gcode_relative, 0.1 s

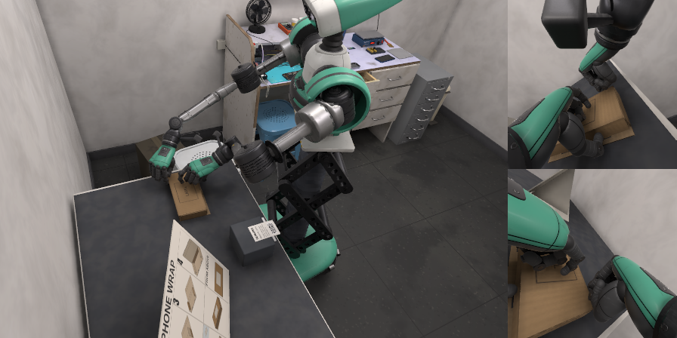R 560 157 27, 5 30 -95, 33 90 30, 0, tips 21 44 80, 19 40 121, 6 43 75, -10 41 66, -22 38 59. L 466 151 29, 36 12 -92, -82 -44 -38, 35, tips 16 -13 114, 15 -83 116, 6 -43 74, -10 -40 66, -22 -39 59. Base. Camera 336 1066 995, -8 -72 -69, -100 3 9

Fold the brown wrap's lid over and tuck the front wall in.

T2 G91 G1 X-0.3 Y-0.6 Z0.6 A0.2 B-0.5 C0.0 S35.1
T2 M100 (thumb) -0.5 1.6 0.7
T2 M100 (index) 0.0 -1.4 0.0
